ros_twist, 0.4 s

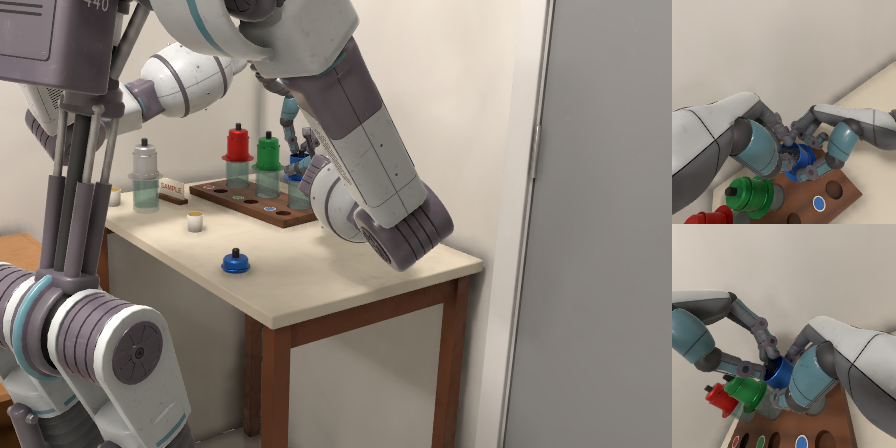R 797 211 113, 33 91 -25, 94 -34 0, 30, tips 22 22 153, 23 90 155, 9 56 79. L 795 218 165, -2 -1 -100, -89 45 1, 13, tips 22 -41 153, 34 -75 155, 8 -74 154. Base. Camera -803 -813 581, 82 48 -30, 51 -86 4

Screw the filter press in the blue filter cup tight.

right_twist: {linear: {x: 0.000, y: 0.000, z: 0.000}, angular: {x: 0.00, y: 0.00, z: 0.00}}
right_gripper: {position: 0.015}
right_thumb: {thumb_x: 0.000, thumb_y: 0.000, thumb_z: 0.000}
right_index: {index_x: 0.000, index_y: 0.000, index_z: 0.000}
right_middle: {middle_x: 0.000, middle_y: 0.000, middle_z: 0.000}
left_twist: {linear: {x: 0.000, y: -0.002, z: -0.005}, angular: {x: 0.02, y: 0.00, z: 1.97}}
left_gripper: {position: 0.013}
left_thumb: {thumb_x: 0.000, thumb_y: 0.000, thumb_z: 0.000}
left_index: {index_x: 0.000, index_y: 0.000, index_z: 0.000}
left_middle: {middle_x: 0.000, middle_y: 0.000, middle_z: 0.000}
cmd_vel: {linear: {x: 0.000, y: 0.000}, angular: {z: 0.000}}
